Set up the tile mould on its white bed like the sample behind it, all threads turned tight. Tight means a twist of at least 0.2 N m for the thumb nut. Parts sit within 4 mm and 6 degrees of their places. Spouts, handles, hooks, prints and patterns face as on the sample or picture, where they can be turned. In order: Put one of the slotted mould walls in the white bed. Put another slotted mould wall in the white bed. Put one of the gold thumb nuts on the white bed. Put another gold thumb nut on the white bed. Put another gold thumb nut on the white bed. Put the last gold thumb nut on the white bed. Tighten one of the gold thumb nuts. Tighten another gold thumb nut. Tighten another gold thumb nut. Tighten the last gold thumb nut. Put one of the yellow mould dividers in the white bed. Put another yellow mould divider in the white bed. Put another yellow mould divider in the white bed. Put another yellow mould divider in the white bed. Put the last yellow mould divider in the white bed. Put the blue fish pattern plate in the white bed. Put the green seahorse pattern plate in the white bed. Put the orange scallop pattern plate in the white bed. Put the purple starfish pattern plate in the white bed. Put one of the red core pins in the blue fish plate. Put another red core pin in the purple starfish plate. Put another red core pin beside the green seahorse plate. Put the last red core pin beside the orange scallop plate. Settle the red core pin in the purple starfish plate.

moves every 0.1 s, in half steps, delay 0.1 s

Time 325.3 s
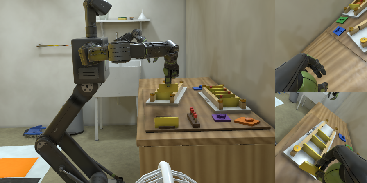C512 R541574659499600503515497599002t515538624i524554626m506555625r490542556l478541551e485524584 L527562819499600501401499510016t515469624i524438625m506438625r490460566l479461559e436546838

R513498604502506498500e559478552
R513500602502506498500e558482559
R511498602504506499500e558484567
R511498602502506500500
R512496600502506500500
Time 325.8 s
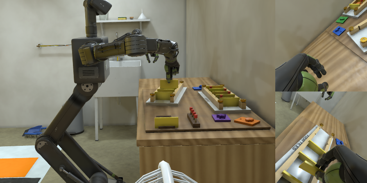C512 R545574691499600504521496598002t515538624i524554626m506555625r490542556l478541551e505518604 L527562820499600501401499510016t515469624i524438625m506438625r490460566l479461559e436545838

R511496602
R511498602502504498500e542482587
R511498602502506498500e537482590
R512498600502506500500t503511496i498493497m500495498r500501500e531488591
R511504594502504500500e526500590
